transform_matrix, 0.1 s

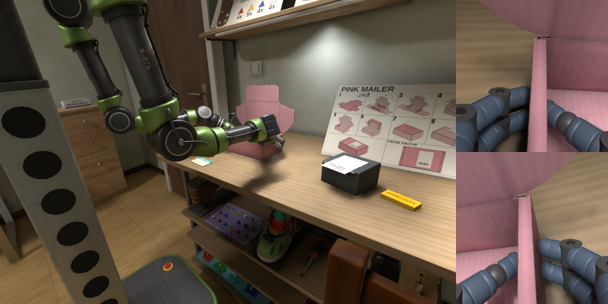R 644 -164 823, 78 9 -62, 5 -100 -8, 11, tips 0 -15 143, 12 12 144, -12 14 144. L 633 47 816, 77 6 -63, 3 -100 -5, 4, tips 0 14 143, 12 -8 145, -12 -7 145. Base. Camera -88 -705 1147, 60 72 -36, 74 -66 -9
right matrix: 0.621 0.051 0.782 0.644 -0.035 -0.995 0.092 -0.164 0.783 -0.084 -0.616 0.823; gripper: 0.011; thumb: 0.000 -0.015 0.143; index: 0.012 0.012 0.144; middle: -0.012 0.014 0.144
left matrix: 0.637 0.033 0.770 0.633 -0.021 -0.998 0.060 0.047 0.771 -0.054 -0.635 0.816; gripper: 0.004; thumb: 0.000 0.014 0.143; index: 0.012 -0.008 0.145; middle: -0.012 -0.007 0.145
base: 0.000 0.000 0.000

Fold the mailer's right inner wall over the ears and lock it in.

right matrix: 0.623 0.050 0.781 0.645 -0.078 -0.989 0.126 -0.164 0.779 -0.140 -0.612 0.824; gripper: 0.000; thumb: 0.000 0.004 0.134; index: 0.012 -0.004 0.137; middle: -0.012 -0.003 0.137
left matrix: 0.612 0.046 0.789 0.633 -0.026 -0.997 0.079 0.048 0.790 -0.069 -0.609 0.800; gripper: 0.000; thumb: 0.000 0.004 0.139; index: 0.012 0.000 0.142; middle: -0.012 0.000 0.142
